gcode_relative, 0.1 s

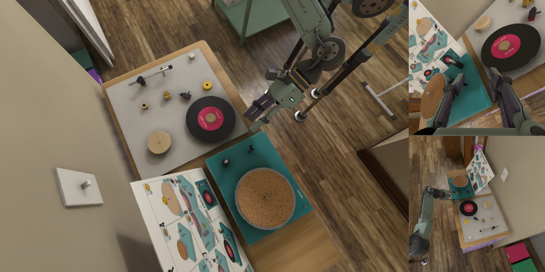R 797 -23 108, 77 -19 -62, -59 -59 -55, 51. Base. Camera 1047 31 683, -19 -22 -96, -67 75 -4

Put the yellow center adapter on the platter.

G91 G1 X-4.3 Y-22.2 Z-4.0 A-3.3 B5.9 C3.8 S52.8
